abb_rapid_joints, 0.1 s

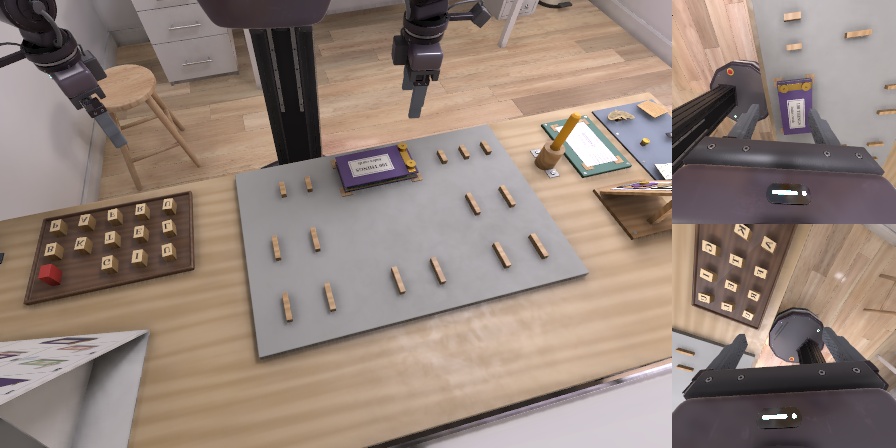R joints 149 66 -141 133 -80 19 -161, 350 -284 184, 0 0 -100, -76 -65 0, 110. L joints 150 74 -138 144 -84 16 -114, 300 273 174, 0 0 -100, 100 2 0, 70. Torso joints 700. Base. Camera 871 122 629, -54 0 -84, 3 100 -2
T_ROB_R: MoveAbsJ [149.0,65.9,-140.9,133.3,-79.7,18.6,-161.2], vmax, fine, tool0;
T_ROB_R: g_MoveTo 110.0;
T_ROB_L: MoveAbsJ [149.9,73.7,-138.4,144.2,-84.1,16.5,-114.4], vmax, fine, tool0;
T_ROB_L: g_MoveTo 70.3;
Set_torso [699.6];
Set_base [0.0,0.0,0.0];

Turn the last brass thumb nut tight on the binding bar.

Stop;
